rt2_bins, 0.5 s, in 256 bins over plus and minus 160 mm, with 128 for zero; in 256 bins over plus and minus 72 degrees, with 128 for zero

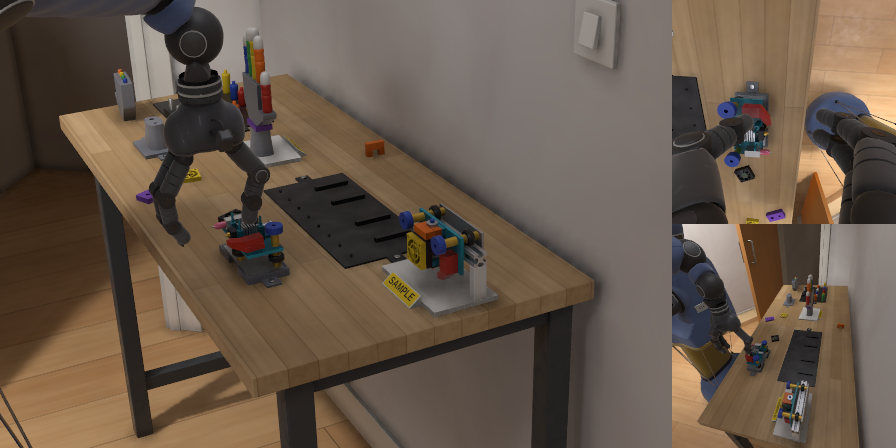R 551 -226 105, 0 0 -100, -98 -21 0, 81, tips 0 -53 177, 15 51 178, -15 51 178. Base. Camera 450 -1667 759, 17 89 -42, 98 -21 -5

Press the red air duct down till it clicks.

0 128 127 123 128 128 128 118 128 128 128 128 128 128 128 128 128 128 128 128
